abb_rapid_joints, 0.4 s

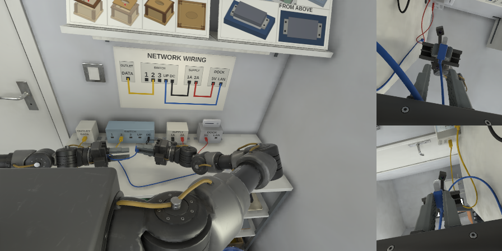R joints 72 54 -113 102 24 29 -22, 529 -150 117, 25 97 -3, 0 -4 -100, 13. L joints 60 26 -94 100 6 7 -30, 499 -98 118, 15 -99 -3, 0 -3 100, 27. Torso joints 685. Base. Camera -46 -238 654, 81 -15 -57, -11 -99 11
T_ROB_R: MoveAbsJ [71.5,53.7,-113.4,101.6,23.5,28.8,-22.2], vmax, fine, tool0;
T_ROB_R: g_MoveTo 13.1;
T_ROB_L: MoveAbsJ [60.2,25.8,-93.8,100.3,6.2,7.0,-29.9], vmax, fine, tool0;
T_ROB_L: g_MoveTo 27.0;
Set_torso [685.2];
Set_base [0.0,0.0,0.0];

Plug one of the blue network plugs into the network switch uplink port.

T_ROB_R: MoveAbsJ [71.4,53.7,-113.4,101.6,23.6,28.7,-22.3], vmax, fine, tool0;
T_ROB_R: g_MoveTo 0.4;
T_ROB_L: MoveAbsJ [60.3,24.1,-93.7,99.0,5.8,7.1,-29.8], vmax, fine, tool0;
